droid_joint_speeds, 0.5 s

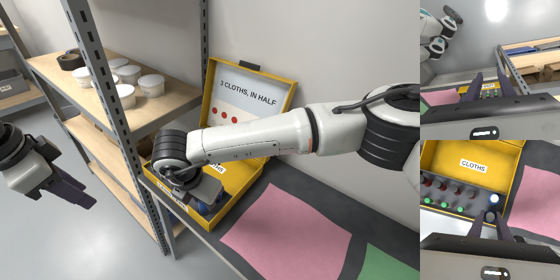R joints 92 -2 -106 88 -103 84 123, 451 34 75, 26 -16 -95, -51 -86 0, 32. L joints 78 80 -74 127 89 -80 7, 396 296 164, 20 -17 -97, 63 77 0, 43. Torso joints 373. Base. Head 3 41. Camera 154 4 550, 75 4 -66, 5 -100 0

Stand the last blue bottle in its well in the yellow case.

[-0.04, -0.01, -0.03, -0.02, -0.04, -0.03, 0.01, 0.78, 0.00, 0.00, 0.00, 0.00, 0.00, 0.00, 0.00, 0.67, 0.000, 0.000, 0.000, 0.000, 0.00, 0.00]
